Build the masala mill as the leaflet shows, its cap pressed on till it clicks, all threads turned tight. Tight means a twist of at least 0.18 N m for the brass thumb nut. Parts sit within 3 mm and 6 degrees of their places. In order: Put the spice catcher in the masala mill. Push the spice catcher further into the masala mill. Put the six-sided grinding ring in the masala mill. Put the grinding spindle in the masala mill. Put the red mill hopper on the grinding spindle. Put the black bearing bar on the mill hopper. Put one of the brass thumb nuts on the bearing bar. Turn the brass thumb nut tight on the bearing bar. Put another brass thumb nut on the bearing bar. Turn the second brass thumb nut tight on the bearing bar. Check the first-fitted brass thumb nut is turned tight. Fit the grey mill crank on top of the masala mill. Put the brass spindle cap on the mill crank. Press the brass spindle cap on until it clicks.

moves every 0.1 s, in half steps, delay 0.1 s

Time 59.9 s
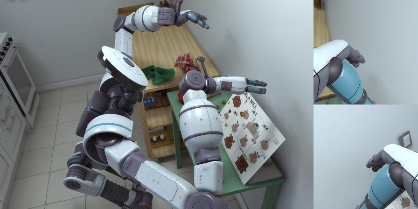C539 R576664475559550563578485439119t521486652i530630654m506630655e520700359 L553652604589545490495488401119t521513652i530370654m506370654e434667661

hold
R500496500 L500496500
R500490500e510514514 L498490499e498490499
R498480499e518520524 L497480501e498480499
R498470499e517514526 L497470501e496470501
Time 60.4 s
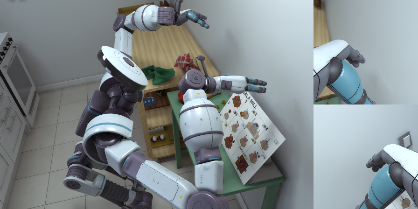C539 R576663475559550563578485439119t521486652i530630654m506630655e521701360 L553650604589545490495488401119t521513652i530370654m506370654e434666660

R499460502e514500528 L499462502e492458498
R499452502e514492528 L498452499e490448497
R497446501e514486529 L498446499e489442495
R498444499e513480527 L498444499501500498500e489442495
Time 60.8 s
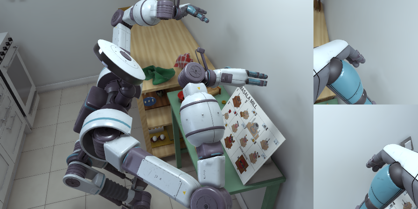C539 R575654475559550563578485439119t521486652i530630654m506630655e524701366 L553642605589545490496488401119t521513652i530370654m506370654e432658660

R500452500501500498500e508478521 L500450500e491446495
R500460500e503478516 L500458500e492454498
R500464500e502478513 L500464500e494458498
R500458500e503474516 L500460500e494456498
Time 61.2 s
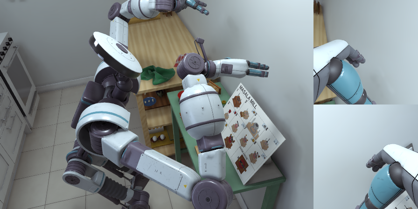C539 R575644475559550563578485439119t521486652i530630654m506630655e526697370 L552632604589544491495488401119t521513652i530370654m506370654e430647659

R500456500e503474516 L500458500e494454498
R499458502e502472515 L498458499e492452498
R499458502e502472515 L498456499e492450498
R500456500e500468513 L498456499e492450498
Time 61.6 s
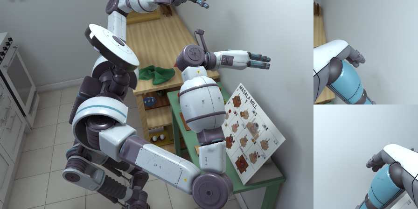C539 R575635475559550563578485439119t521486652i530630654m506630655e527692373 L552623605589544491495488401119t521513652i530370654m506370654e429638659

R500458500e500470513 L498456499e492452498
R498458499e500470513 L500458500e492452498
R498458499e498472514 L500458500e490452497
R500456500e496470511 L499458502e490452497
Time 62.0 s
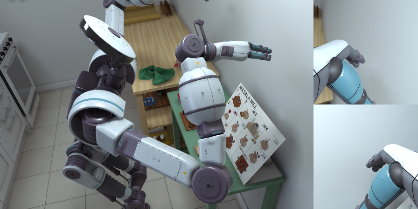C539 R575626475559550563578485439119t521486652i530630654m506630655e527686376 L552614604589544491495488401119t521513652i530370654m506370654e428627658

R500458500e496470511 L497458501e490452499
R497454501e496468513 L497456501e489448496
R497458501e492470512 L498456499e489446496
R497454501499500497500e492468512 L498454499499500497500e489442496
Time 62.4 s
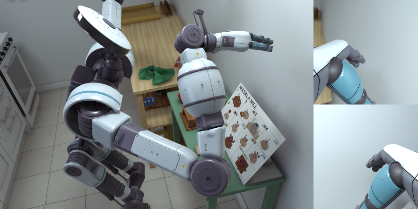C539 R574617475560550563578485439119t521486652i530630654m506630655e526679378 L552605605589544490495488401119t521513652i530370654m506370654e426617657

R500456500e488468511 L498454499e487440496
R500454500e488466513 L498454499e485438495
R498456499e488468513 L498456499e487436494
R500458500e486472517 L500458500e487436494
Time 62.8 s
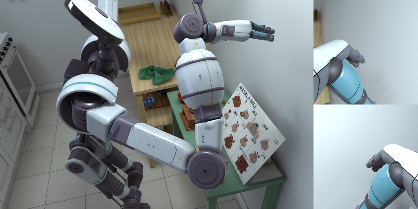C539 R574608475560549563577484439119t521486652i530630654m506630655e524673381 L552596604590543490495487401119t521513652i530370654m506370654e423605656

R500458500e484474518 L499458502e485434493
R502462501e479476519 L502462501e485432493
R503470499e474482517 L502468501501500503500e486432491
R504484499499500502500e474494517 L504482499e490438493
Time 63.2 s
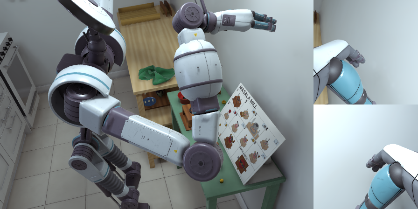C539 R574599475560549563578484439119t521486652i530630654m506630655e521667384 L552588604590543490495487401119t521513652i530370654m506370654e420592655

R506496500e485508522 L506492500e495460494
R508506500501502503500e497518524 L508504500499500502500e503484497
R508510500e503516516
R503498503500500500500e504502508 L504498501
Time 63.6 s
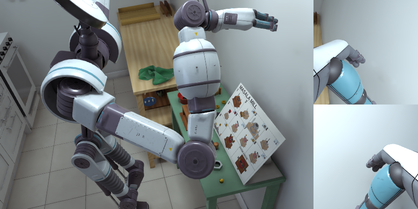C539 R576600475559550563578486439119t521486652i530630654m506630655e517669388 L553588604589545490496488401119t521513652i530370654m506370654e419582654

hold
hold
B499500500
B491496500
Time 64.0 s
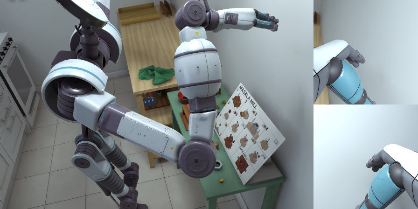C539 R576600475559550563578485439119t521486652i530630654m506630655e517669389 L553587604589545490495487401119t521513652i530370654m506370654e419583654

B478491500
B463484500
R480488492 B452480500
B448478500
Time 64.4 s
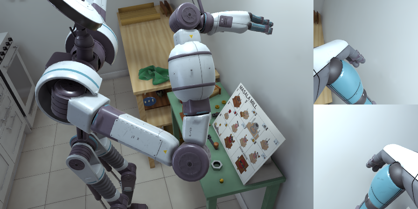C539 R568601472559551563578486439119t521486652i530630654m506630655e510669386 L546589602589545490495487401119t521513652i530370654m506370654e412583651

B450479500
B460483500
B474489500
hold
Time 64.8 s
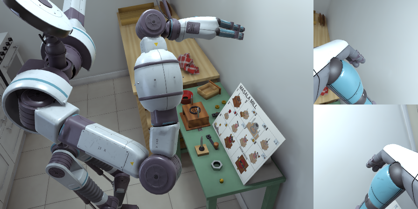C539 R544598463560550563578485439119t521486652i530630654m506630655e489669378 L521586592589544490495488401119t521514652i530370654m506370654e391582643

hold
hold
hold
hold
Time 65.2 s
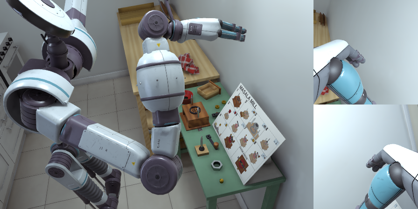C539 R547600464559551563578486439119t521486652i530630654m506630655e487669377 L525588593589545490496487401119t521514652i530370654m506370654e389583642

hold
hold
hold
hold
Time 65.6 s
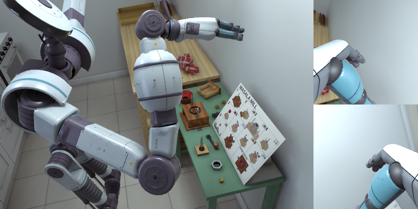C539 R545599463559550563578485439119t521486652i530630654m506630655e487669377 L522586592589544490495488401119t521514652i530370654m506370654e389583642

hold
R500500500 L500500500
hold
Li501500500m501500500
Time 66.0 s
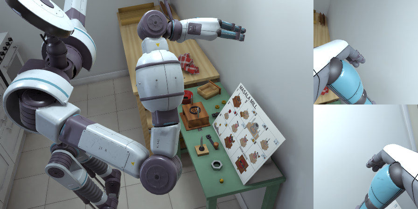C539 R546600463559550563578485439119t521486652i530630654m506630655e487669377 L524587593589545490495487401119t521514652i530370654m506370654e389583642

Li503500500m502500500
Li503500500m503500500
hold
hold
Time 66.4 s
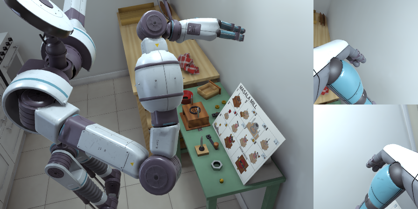C539 R546600463559550563578485439119t521486652i530630654m506630655e487669377 L523587593589545490495488401119t521514652i533371654m508370654e389583642

hold
hold
hold
R500500500 L499500502
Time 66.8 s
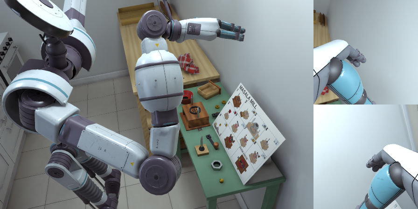C539 R546599463559550563578485439119t521486652i530630654m506630655e487669377 L523587593589544490495488401119t521514652i533371654m509370654e389583642

L500502506
L502506515497498501500
L500512525495494503500e496510505
L501516536493492502500e494514506
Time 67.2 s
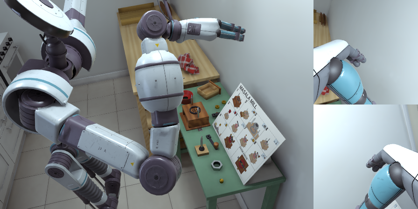C539 R546600463559550563578485439119t521486652i530630654m506630655e487669377 L523588595589545491496486401119t521514652i533371654m509370654e389584643

L501522544491492501500e493522510
L502530553491490503500e491530514
L502536561488488505500e491534516
L504546568487488507500e495540515
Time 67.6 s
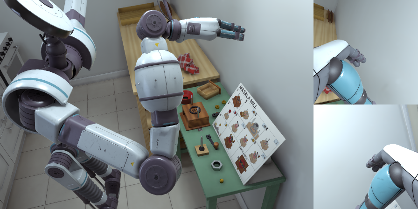C539 R545599463559550563578485439119t521486652i530630654m506630655e487669377 L524593604589546493503480402119t521514652i533371654m509370654e387588645

L503548572486486506500e492544518
L504562575485486508500e495546517
L504572575482484509500e498552518
L507582573482484509500e503556518
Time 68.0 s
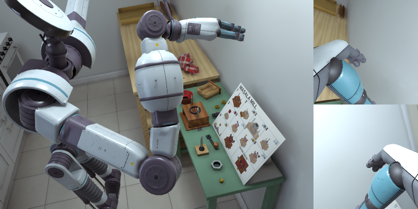C539 R546599463559550563578485439119t521486652i530630654m506630655e487669377 L524604619587550496513470405119t521514652i533371654m509370654e386598649

L507590571482484511500e505558516
L510600568481486513500e512562514
L513610560479486514500e514568515
L514616550479488514500e519570512
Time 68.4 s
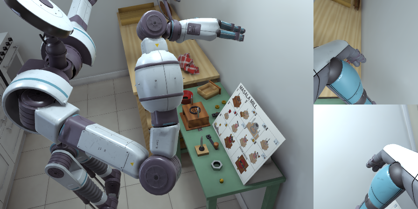C539 R546600463559550563578485439119t521486652i530630654m506630655e487669377 L526623633583556497525459412119t521514652i533371654m509370654e387611652

L517622541480488517500e528574511
L520630529482490517500e537576507
L524634516481492519500e547576504
L528636505483494520500
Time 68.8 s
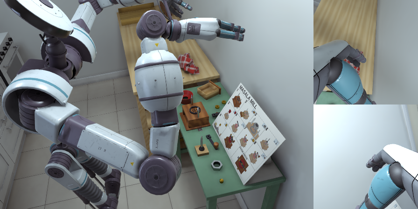C539 R545599463559550563578485439119t521486652i530630654m506630655e487669377 L529649641577564494536450421119t521514652i533371654m509370654e392625654

L531634493485494521500
L534636479487496523500e565572493
L535630467489498522500e566562489
L538628457488500524500e576554484
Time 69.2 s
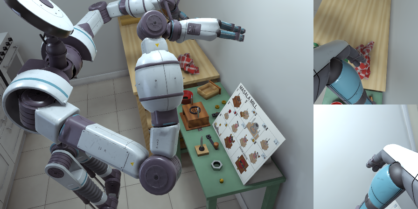C539 R546600463559551563578485439119t521486652i530630654m506630655e487669377 L535675640567573489545448428119t521514652i533371654m509370654e402639654

L542632446490504524500e582552479
L538610447495504522500e576540478
L537602442500504521500e579532474
L535592442502506521500e580526472
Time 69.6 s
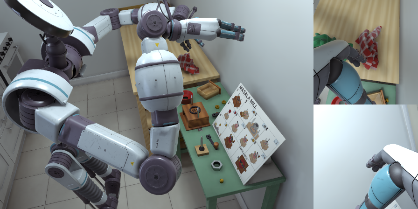C539 R546599463559550563578485439119t521486652i530630654m506630655e487669377 L542701629554582483552451430119t521514652i533371654m509370654e417649650

L533582441502506520500e578520470
L532570443505506518500e577512467
L531560447507508517500e578504466
L530552451511508518500e574498464
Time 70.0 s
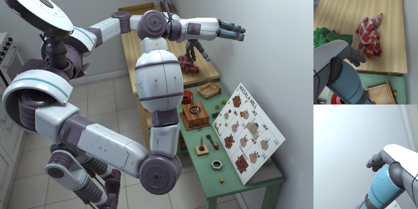C539 R546599463559550563578485439119t521486652i530630654m506630655e487669377 L549717617542589483555460426119t521514652i533371654m509370654e433653644

L526544456512508516500e572494464
L526532462512506514500e566486464
L524528470515506513500e561482465
L525520474515506511500e559480464
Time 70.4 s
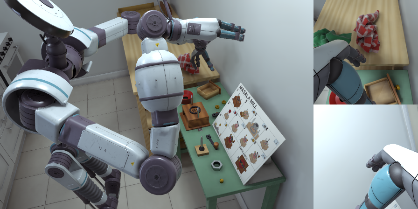C539 R546600463559550563578485439119t521486652i530630654m506630655e487669377 L554726609530595489555473421119t521514652i533371654m509370654e448652637

L523512480516506509500e552480466
L521506486514504509500e547478469
L520500489515504507500e543476469
L517498493515504507500e538476472
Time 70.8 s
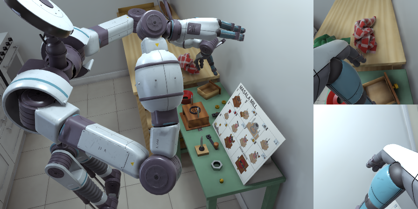C539 R546599463559550563578485439119t521486652i530630654m506630655e487669377 L558729606524597498553485417119t521514652i533371654m509370654e459648630

L518494495513504504500e533476475
L515494498513502504500e528480477
L512494502511502504500e523482480
L510492501510502503500e520484483
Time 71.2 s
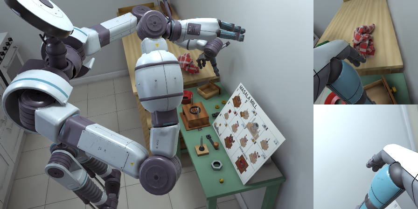C539 R546600463559550563578485439119t521486652i530630654m506630655e487669377 L561728605520598507552495415119t521514652i533371654m509370654e466643625

L508492500508500502500e514486488
L506496500506500502500e511492491
Le506494495
L504496501
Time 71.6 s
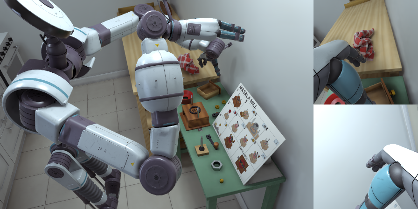C539 R546600463559550563578485439119t521486652i530630654m506630655e487669377 L563727606519598511551500414119t521514652i533371654m509370654e469641622

hold
hold
R481500515499496502500
R456500532497494503500
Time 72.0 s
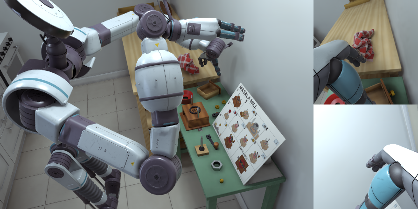C539 R545600463559550563578485439119t521486652i530630654m506630655e487669377 L563727606519598511551500414119t521514652i533371654m509370654e470640621

R433498553496490505500e513464510
R419498565494486505500e509430484
R412502567494484506500e501408463
R413516563493484508500e497404457
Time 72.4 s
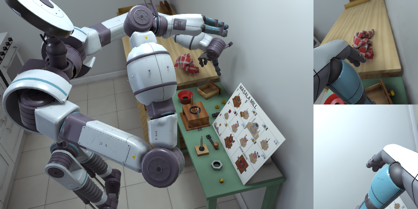C539 R531599475553554566583486445119t521486652i530630654m506630655e489662378 L563727606519598511551500414119t521514652i533371654m509370654e470640621

R424538556493482508500e484416449
R437566547493480508500e479458454
R458592533493480508500e478514464 L500502500
R475606519491482508500e477554472
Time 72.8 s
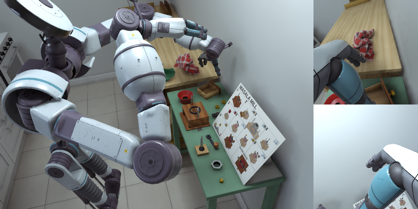C539 R516609486542559569589487456119t521486652i530630654m506630655e487647369 L563727606519598511551500414119t521514652i533371654m509370654e470640621

R488614511491484508500e470574470
R491612508492484506500e464574468
R491612508494484505500e458572466
R489616507494484505500e456574465
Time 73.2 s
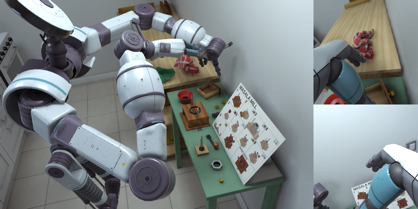C539 R513632489532565569594489467119t521486652i530630654m506630654e482659364 L563727606519598511551500414119t521514652i533371654m509370654e470640621

R491614508492486504500e455568469
R491612508492486504500e453562471
R491612508492486504500e450558472
R492614506494486506500e450558472
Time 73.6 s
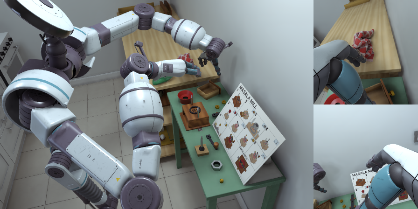C539 R511655490524569569597490477119t521486652i530630654m506630654e473673358 L563726606519598511551500414119t521514652i533371654m509370654e470640622

R492612506494486506500e453552475
R491614508492486504500e453548477
R491614508492486504500e453546481
R491612508492486504500e451554489
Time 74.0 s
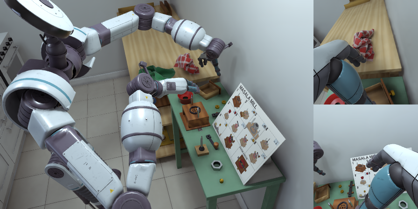C539 R509679492515573567599492487119t521486652i530630654m506630654e463684353 L563727606519598511551500414119t521514652i533371654m509370654e470640622

R491614508494486505500e452556491
R491614510494486505500
R493612508492486504500
R493612508492486504500
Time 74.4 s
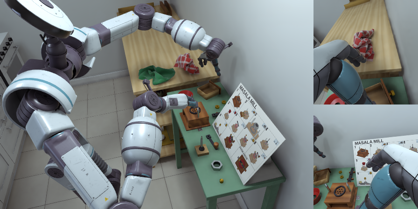C539 R507702493506577564600495498119t521486652i530630654m506630654e454694351 L563727606519598511551500414119t521514652i533371654m509370654e470640622

R493612508492486504500e470524495
R491614508492486504500e476520497
R491608508492486504500e479520500
R491606508494486505500e482524505
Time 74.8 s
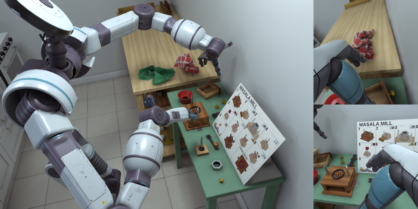C539 R505725495497580560600497508119t521486652i530630654m506630654e448700350 L563726606519598511551500414119t521514652i533371654m509370654e470640621

R494584506495490503500e488518505
R495562503495494503500
R497532501497496501500
hold
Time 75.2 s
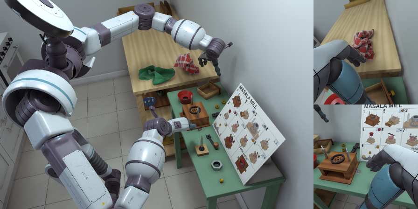C539 R503741496491582557599500515119t521486652i530630654m506630654e445704351 L563727606519598511551500414119t521514652i533371654m509370654e470640621

hold
hold
L497526497t500499500i501502501
L494554494501500498500t500496501i500504501m500502500
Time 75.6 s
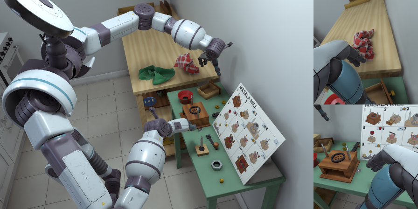C539 R503742496491582557599500516119t521486652i530630654m506630654e445704351 L563727606519598511551500414119t521514652i533371654m509370654e470640621

L490580491t500499500i500502501m500501500
L492586491m500502500e510534488
L494590492e511534485
L499590497e512538481
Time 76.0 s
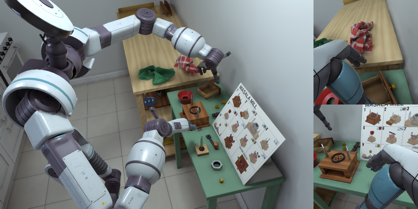C539 R503742496491582557599500516119t521486652i530630654m506630654e445704351 L561743604520597512551500414119t522512652i533373654m509372654e471646620

L509584511t500499500e513540479
L519576525e513538477
L522566524e513534477
L516552515e510526480
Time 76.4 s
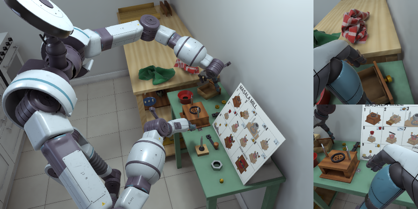C539 R503742496491582557599500516119t521486652i530630654m506630654e445704351 L563760607519597511551500414118t522511652i533373655m509372654e474654615

L508528507
hold
hold
L498500499
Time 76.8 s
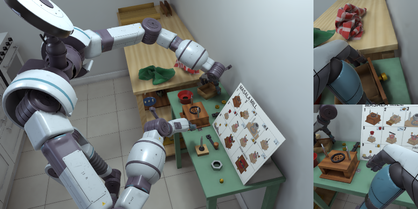C539 R503742496491582557599500516119t521486652i530630654m506630654e445704351 L565765608520597511551500414118t522511652i533373655m509372654e476658612

hold
hold
Lt500492501i500503500m500504500
L498500499t500489501i500507500m500507500
